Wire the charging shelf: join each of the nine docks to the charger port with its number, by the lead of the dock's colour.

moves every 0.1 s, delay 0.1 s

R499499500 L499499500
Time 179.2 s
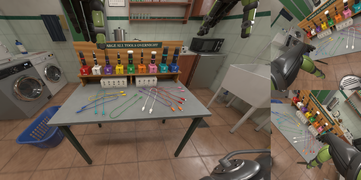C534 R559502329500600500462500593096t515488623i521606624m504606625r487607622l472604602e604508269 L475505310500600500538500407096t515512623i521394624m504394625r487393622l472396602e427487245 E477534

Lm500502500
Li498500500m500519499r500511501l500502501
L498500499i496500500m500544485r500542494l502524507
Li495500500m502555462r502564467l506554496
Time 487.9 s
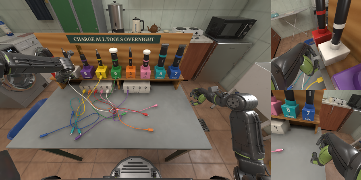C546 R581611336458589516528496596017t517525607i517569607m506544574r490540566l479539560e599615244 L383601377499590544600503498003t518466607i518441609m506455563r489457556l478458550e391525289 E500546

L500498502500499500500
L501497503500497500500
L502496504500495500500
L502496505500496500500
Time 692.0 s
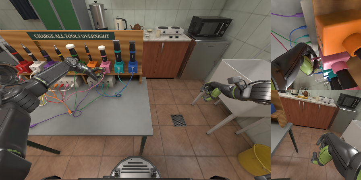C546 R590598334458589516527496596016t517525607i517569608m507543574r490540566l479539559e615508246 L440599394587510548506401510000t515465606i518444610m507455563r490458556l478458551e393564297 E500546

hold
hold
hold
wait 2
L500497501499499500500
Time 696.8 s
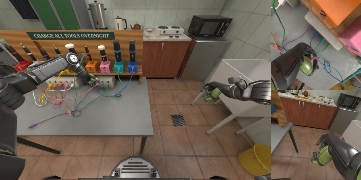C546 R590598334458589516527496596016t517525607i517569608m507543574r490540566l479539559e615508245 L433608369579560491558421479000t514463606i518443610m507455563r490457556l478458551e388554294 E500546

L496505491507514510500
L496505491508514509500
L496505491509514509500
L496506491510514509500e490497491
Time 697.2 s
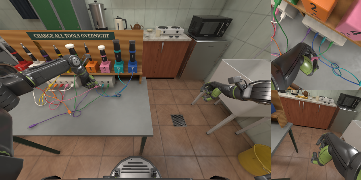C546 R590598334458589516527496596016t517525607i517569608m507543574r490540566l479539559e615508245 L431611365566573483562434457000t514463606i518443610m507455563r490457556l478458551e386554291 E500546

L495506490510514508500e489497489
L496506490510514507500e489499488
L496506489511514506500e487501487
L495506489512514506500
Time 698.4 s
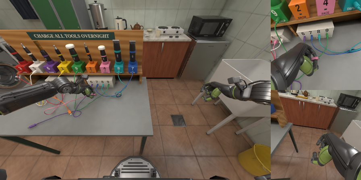C546 R590598334458589516527496596016t517525607i517569608m507543574r490540566l479539559e615508246 L424622353542591499526487404000t514463606i518443610m507455563r490457556l478458551e369557267 E500546

L494507489512511498500
L494507491510509498500
L496509493508507498500
L498511495505505498500
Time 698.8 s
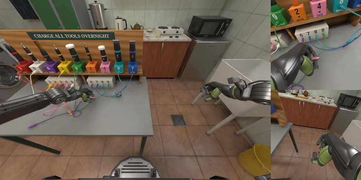C546 R591598334458589516527496596016t517525607i517569608m507543574r490540566l479539559e615508246 L422626350544589507511502401000t514463606i518443610m507455563r490457556l478458551e366559260 E500546

L498512497503503499500
L499512498
L500513498
L500513499
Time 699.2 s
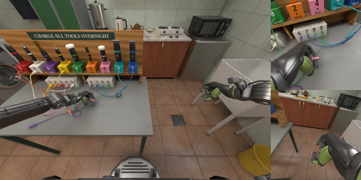C546 R590598334458589516527496596016t517525607i517569608m507543574r490540566l479539559e615508246 L421632349545589508509505400000t514463606i518443610m507455563r490457556l478458551e367561260 E500546

L500512500
L500511499
L500506499
hold
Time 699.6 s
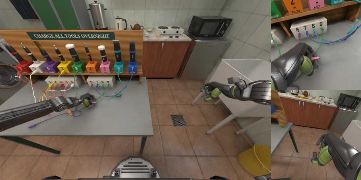C546 R590598334458589516527496596016t517525607i517569608m507543574r490540566l479539559e615508246 L421637349545589508509505400000t514463606i518443610m507455563r490457556l478458551e367563261 E500546

hold
L500499499
L501499499
L508499497
L516499495
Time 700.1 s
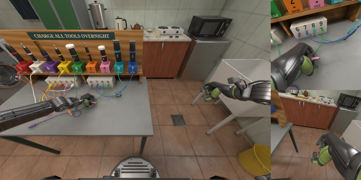C546 R590598334458589516527496596016t517525607i517569608m507543574r490540566l479539559e615508246 L423637348545589508509505401000t514463606i518443610m507455563r490457556l478458551e367563261 E500546

L521498494
L521498493e502503504
L517499494
L512501496
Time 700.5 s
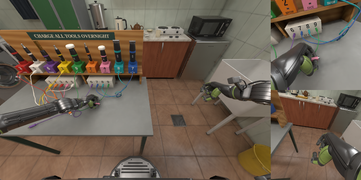C546 R590598334458589516528496596016t517525607i517569608m507543574r490540566l479539559e616508246 L431637346545589508509505401000t514463606i518443610m507455563r490457556l478458551e368565263 E500546

L507504497
L504505497t506478486i505525480
L502502498t505484491i504518486m500500502r500501502l500501501
Lt504497498i501504494m500501507r501504504l501502505
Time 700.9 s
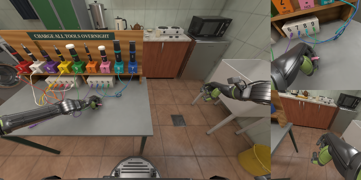C546 R590598334458589516528496596016t517525607i517569608m507543574r490540566l479539559e616509246 L433638346545589509509505401000t514464606i519443610m507455563r490457556l478458551e369567263 E500546

L501501499t503507500i499493497m500502508r500502508l501501506
Lt503509501i499491498m500501508r500501507l501502507
Lt501509502i498490500m500500506r500500505
Lt500504501i499495500m500499504
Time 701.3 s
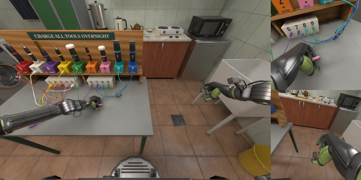C546 R590598334458589516527496596016t517525607i517569608m507543574r490540566l479539559e616508246 L433639345545589508509505401011t518472606i518435608m507457573r490460565l479461559e369567264 E500546

Li500499500m499499503r500500501l500500501
Lt500499499i500501500m499499501r500500501
Lt500499500
L499499499i500501500m500500499
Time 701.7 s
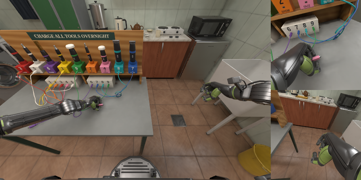C546 R590598334458589516527496596016t517525607i517569608m507543574r490540566l479539559e616508246 L433639345545589508509505401012t518472606i517433608m506456575r490460566l479461559e369567264 E500546

L496499500
L494498500500501500500
L494498500500503500500
L495498500500505500500
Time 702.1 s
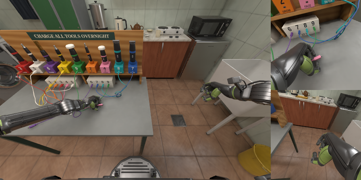C546 R590598334458589516527496596016t517525607i517569608m507543574r490540566l479539559e616508246 L431639345545589507507505400012t518472607i517434608m506456574r490460566l479461559e368566263 E500546

L497498500
hold
L499499499
hold
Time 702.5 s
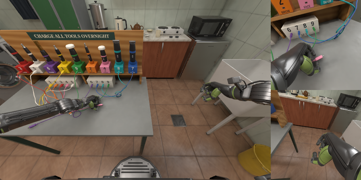C546 R590598334458589516527496596016t517525607i517569608m507543574r490540566l479539559e616508246 L430639346545589506504505400012t518472607i517434608m506456574r490460566l479461559e368565263 E500546

hold
L502499498t500503500i500497500
L503499497
L503500497500496499500
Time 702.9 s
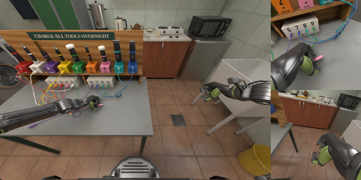C546 R590598334458589516527496596016t517525607i517569608m507543574r490540566l479539559e616508246 L431639345545589506504505400015t518474607i517432608m506456574r490460566l479461559e368565263 E500546

L503500497500492498500
L502500497500490499500
L501499497501491499500
L501499498501494499500
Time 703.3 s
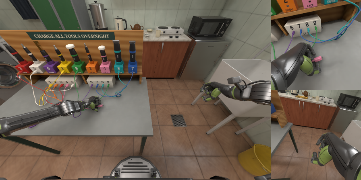C546 R590598334458589516527496596016t517525607i517569608m507543574r490540566l479539559e616508246 L432639344546588512517505402016t518475607i517431608m506456574r490460566l479461559e368568261 E500546

hold
hold
hold
hold
L500499497500503500500t500499500i500501500
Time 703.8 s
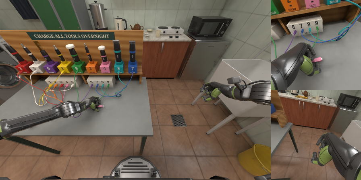C546 R590598334458589516527496596016t517525607i517569608m507543574r490540566l479539559e616508246 L432639344546588513519505402016t518475607i517431608m506456574r490460566l479461559e368569261 E500546

L500500495500505500500
L500502496
L500503498500501500500
L500503499
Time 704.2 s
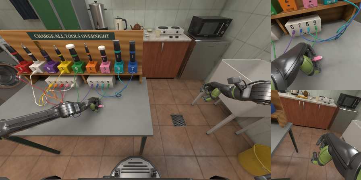C546 R590598334458589516527496596016t517525607i517569608m507543574r490540566l479539559e616508246 L432639343547588511514505401014t518473606i517432608m506456574r490460566l479461560e368568261 E500546

Lt499501500
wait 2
L500500499
L499498499t498501501
L500499499
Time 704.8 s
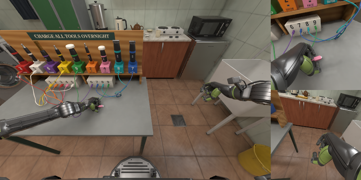C546 R590598334458589516528496596016t517525607i517569608m507543574r490540566l479539559e616509246 L432639343547588511514505401015t518474606i517432608m506456574r490460566l479461560e368568260 E500546

hold
L501501499t500500501
L500502500t500496501i500505500
L500502500t501496500
Li500505500
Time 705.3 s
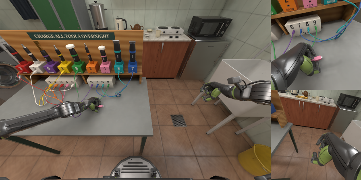C546 R590598334458589516527496596016t517525607i517569608m507543574r490540566l479539559e616509246 L432639343547588511514505401013t517473606i517434608m506456574r490460566l479461560e368568261 E500546

Lt500497500i500505500
Li501505500
Li501505500
L500501499t500498501i501505500
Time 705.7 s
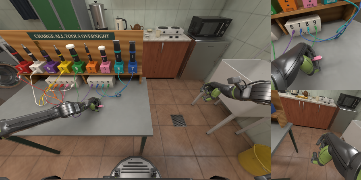C546 R590598334458589516527496596016t517525607i517569608m507543574r490540566l479539559e616509246 L432639343547588511514505401006t518469606i518440608m506457574r490460566l479461560e368568261 E500546

Lt499498501i500503500
Lt501489495i502511493m500500499r500500499l500500499
Lt502477487i505522484m500500497r500500497l501500497
L500500500t504469478i507528475
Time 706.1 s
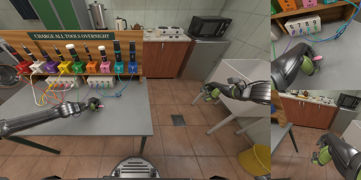C546 R590598334458589516527496596016t517525607i517569608m507543574r490540566l479539559e616509246 L432639343547588511514505401003t518467606i519442608m506457573r490460565l479461558e368568261 E500546

L500495500501500496500m500500497r500500497
L499490500501500492500t504469477i507529475m500500497r500500497l501500497
L499486500502500488500t503473480i507527478m500500497r500500497
L499483499502500485500t502477484i506525482m500500497r500500497
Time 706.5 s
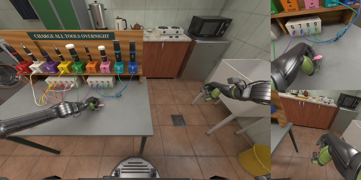C546 R590598334458589516527496596016t517525607i517569608m507543574r490540566l479539559e616508246 L433636343556582512515505401002t519466607i518441609m506456569r490460561l479461555e367567258 E500546

L499483499502500483500t501480487i505522485m500500497r500500497l500500498
L499482500503500482500t500484490i504518489m500500497l500500498
L499481500503499482500m500500497r500499497l500500498
L500481501502497484500
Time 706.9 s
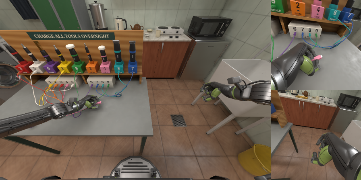C546 R590598334458589516527496596016t517525607i517569608m507543574r490540566l479539559e616508246 L433628343575564515516504401003t519466607i518441609m506456565r491460558l479461553e365564255 E500546

L502486502501495490500t501484491m500499498l500499499
L502492502501495496500
L501495501500495499500r499499499
L501493502500495499500
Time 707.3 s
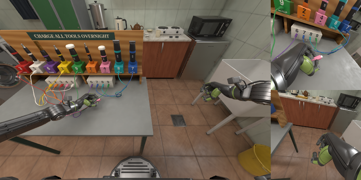C546 R590598334458589516527496596016t517525607i517569608m507543574r490540566l479539559e616508246 L434623345580557521523504403003t519466607i518441609m506455563r490459557l479460552e365570250 E500546

L500493502500494500500r499498499l500499500
L499494503500494500500
L500493504500493500500
L502488506500488500500
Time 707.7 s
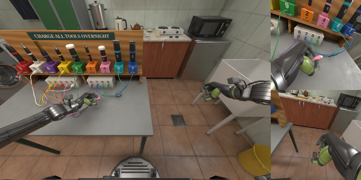C546 R590598334458589516527496596016t517525607i517569608m507543574r490540566l479539559e616508246 L434621346577557528532503405003t519467607i518441609m506455563r490458556l478459551e366576247 E500546

L503484508500483501500
L503482510500481502500t501483490i504518489l500499499
L503482510500481501500e514529507
L503482510500481501500t501482489i504519488
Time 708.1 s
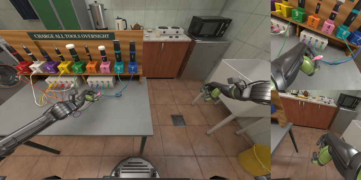C546 R590598334458589516527496596016t517525607i517569608m507543574r490540566l479539559e615508246 L435614351566558548556503418003t519467607i518441609m506455563r490457556l478458551e371589246 E500546

L503482510499481501500t501483490i504518489m500499499
L504483510499482501500t501481489i504519488r500499500
L504484510499482502500t501482489
L504484510499481502500t501484490i504517489
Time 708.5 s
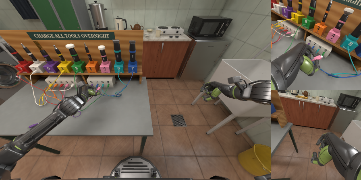C546 R590598334458589516528496596016t517525607i517569608m507543574r490540566l479539559e615508246 L435606356549559564577504437004t519467607i518442609m506454562r490457556l478458551e381601255 E500546

L504483510499481501500t501481489i504519487
L504483510498481501500t502478486i505522484e532511537
L504484510498481501500t502475483i506524481
L504484511498481500500t502477485i505523483
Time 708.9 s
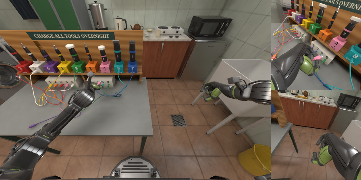C546 R590598334458589516528496596016t517525607i517569608m507543574r490540566l479539559e615508246 L436599361529561574592503461004t519467607i518441609m506454562r490457556l478458551e396607271 E500546

L503484510498482500500
L503483510499482501500t501481488i504520486r500500499
L503485512498482501500t501484490i503517489
L503489515494484501500
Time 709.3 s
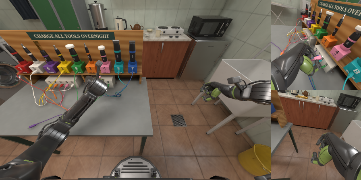C546 R590598334458589516528496596016t517525607i517569608m507543574r490540566l479539559e615508246 L437593366508563577599503488004t519467607i519442609m506454562r490457555l478458550e410606285 E500546

L502495518490487501500e538491527
L501505520486493501500e534492521
L500513521483498501500t502482489i503519487e523489517
L498514521483500501500
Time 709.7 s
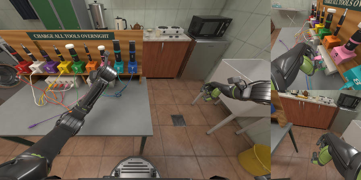C546 R590598334458589516528496596016t517525607i517569608m507543574r490540566l479539559e615508245 L438595375497578563600504499004t518467607i519442609m506454562r490457555l478458550e424601295 E500546

L498513518485500500500t502480488i504521486
L499510513489500500500t503477485i505523483
L500506509493500500500t503474482i506526480
Lt503476484i506524482
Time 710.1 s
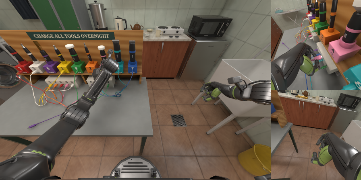C546 R590598334458589516528496596016t517525607i517569608m507543574r490540566l479539559e615508245 L438601381497588548600504499004t519467607i518442609m506454562r490457555l478458550e429596300 E500546

Lt502480487i505521485m500500499r500499499
L498499498500500500500t501484491i504517489
Lt501484490
L499499501m500500501r500501500
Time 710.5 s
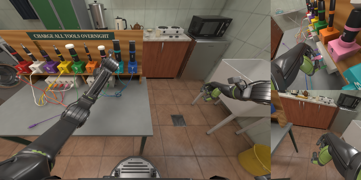C546 R590598334458589516527496596016t517525607i517569608m507543574r490540566l479539559e615508245 L437601381497588547600504499004t519467607i518442609m506454561r490456555l478458550e429595300 E500546

L499499508498501500500
L498499513497502500500
L498499514497502499500
L498499510497501499500
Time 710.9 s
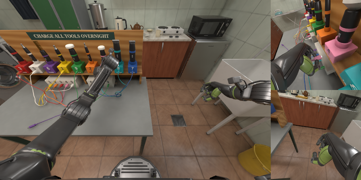C546 R590598334458589516528496596016t517525607i517569608m507543574r490540566l479539559e615508245 L437601386498590543600503497004t519467607i518442609m506454562r490457555l478458550e431592303 E500546

L499498505
hold
L499499499
hold
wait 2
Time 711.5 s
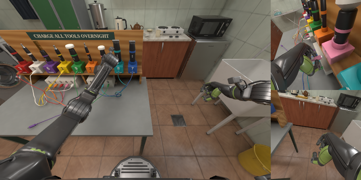C546 R590598334458589516527496596016t517525607i517569608m507543574r490540566l479539559e615508245 L437601387499591542600503496004t519467607i518442609m506454562r490457555l478458550e432591304 E500546

L498499499
hold
L498500499
hold
L499499499
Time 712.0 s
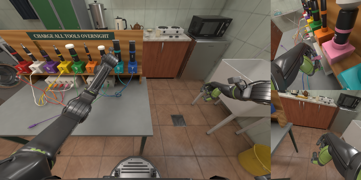C546 R590598334458589516527496596016t517525607i517569608m507543574r490540566l479539559e615508245 L437601387499591542600503496004t519467607i518442609m506454562r490457555l478458550e431591304 E500546

hold
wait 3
L500498504502500500500
L501498508504501500500
L501498507
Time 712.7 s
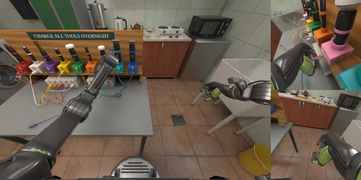C546 R590598334458589516528496596016t517525607i517569608m507543574r490540566l479539559e615508245 L437601389499589545600503496004t519467607i518442609m506454562r490457555l478458550e432590304 E500546

L500498504
L500497502
L500497501
Lt501480488i505520486r500500501
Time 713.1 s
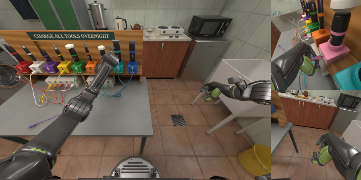C546 R590598334458589516528496596016t517525607i517569608m507543574r490540566l479539559e615508245 L438600391499589545600503496004t519467607i518442609m506454562r490457555l478458550e433589305 E500546

L499501500t501478486i505523483
L498503500t502475483i506525480
L498503500t503472480i507527477
Lt503470477i507529474
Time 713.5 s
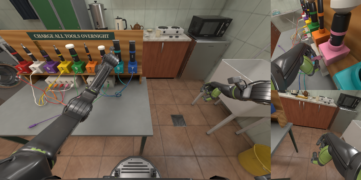C546 R590598334458589516527496596016t517525607i517569608m507543574r490540566l479539559e615508245 L437601391499589545600503496004t519466607i518441609m506454562r490457556l478458550e433590305 E500546

L499499500t504469476i508530473
L500498501500499500500
L500499502501498500500i508531472
L500499502501498500500
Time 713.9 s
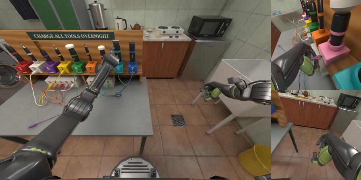C546 R590598334458589516528496596016t517525607i517569608m507543574r490540566l479539559e615508246 L438601392498589546600503497003t518465606i518440610m506454562r490457556l478458550e433589305 E500546

L500499503
hold
Lt506472478i509533471
hold
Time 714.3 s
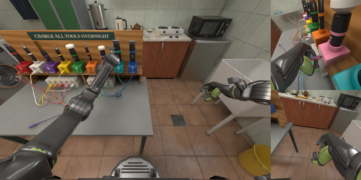C546 R590598334458589516527496596016t517525607i517569608m507543574r490540566l479539559e615508246 L437601392498589546600504498002t517464606i518439610m506454562r490457556l478458550e434589305 E500546

hold
L502498503500497499500
L503498504500494500500
L503498504
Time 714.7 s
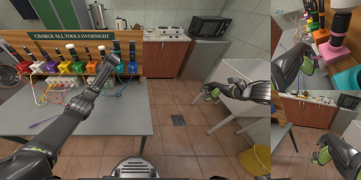C546 R590598334458589516527496596016t517525607i517569608m507543574r490540566l479539559e615508246 L438601392496589545600503503002t516463606i518438610m506454562r490457556l478458550e436587307 E500546

L502499504
Lt507474480i509534470
hold
hold
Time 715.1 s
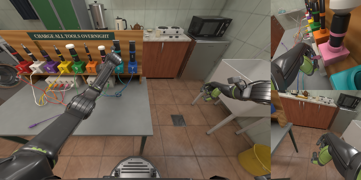C546 R590598334458589516528496596016t517525607i517569608m507543574r490540566l479539559e615508246 L438601393495589545600504504002t516463606i518438609m506454562r490457556l478458550e437587307 E500546

hold
hold
hold
hold
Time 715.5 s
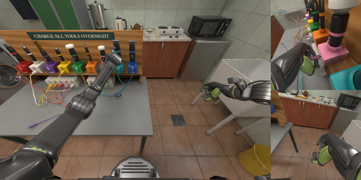C546 R590598334458589516528496596016t517525607i517569608m507543574r490540566l479539559e615508246 L438601393495589545600504504002t519463606i518438609m506454562r490457556l478458550e437587307 E500546

L500499502500499499500
L500498503
L501498503500499500500
L501498504501498500500
